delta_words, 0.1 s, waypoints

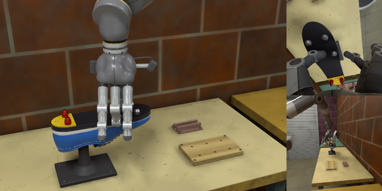R -71 450 883, 0 100 0, -1 0 -100, 52, tips 0 -36 162, 30 114 165, 0 40 170, -30 114 166. Base. Camera 626, 0 41 91, 100 1 0

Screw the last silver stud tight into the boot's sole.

R right 0 open 48t500469514i500510492m500526508r500504496 B500500500
